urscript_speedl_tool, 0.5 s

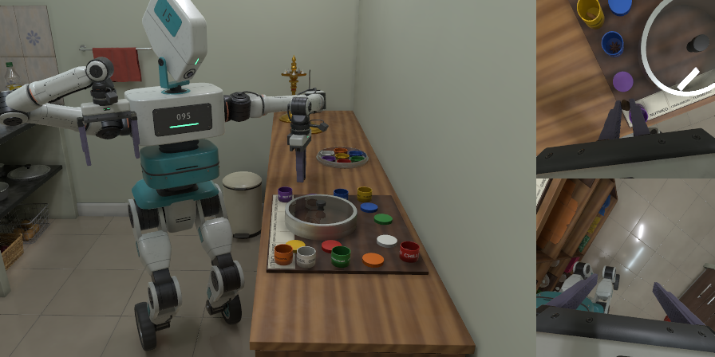R -467 466 1313, 0 100 0, -91 0 -42, 128. L 111 636 1552, 3 100 0, -30 0 -95, 19. Base. Camera 1491, 0 38 92, 100 1 0

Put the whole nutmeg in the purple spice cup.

speedl(in_tool([0.000, 0.000, 0.000, 0.00, 0.00, 0.00]), a=5) # right
rq_move(0) # right
speedl(in_tool([-0.078, 0.048, 0.036, 0.00, -0.04, 0.01]), a=5) # left
rq_move(224) # left
set_base([0.000, 0.000, 0.000])
